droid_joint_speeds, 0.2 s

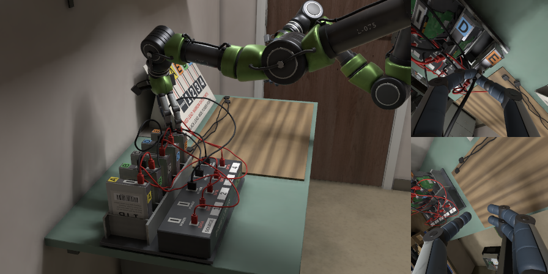R joints 21 1 130 62 -98 125, 482 -214 252, 28 30 -91, -43 -81 -40, 29, tips 0 -23 145, 12 23 147, -12 22 146. L joints -12 54 42 22 -77 142, 734 44 185, -21 10 -97, 60 -77 -21, 12, tips 0 1 142, 12 -12 143, -12 -42 147. Torso joints 719. Base. Camera 318 1142 690, 24 -87 -43, -96 -26 -2

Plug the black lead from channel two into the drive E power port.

[-0.18, 0.24, -0.63, 0.42, -0.07, -0.99, 0.77, 0.000, -0.019, 0.005, 0.000, 0.015, 0.005, 0.000, 0.015, 0.005, -0.01, 0.09, -0.16, 0.01, 0.05, -0.06, 1.00, 0.000, 0.000, 0.000, 0.000, 0.000, 0.000, 0.000, 0.000, 0.000, 0.000, 0.000, 0.000, 0.00]
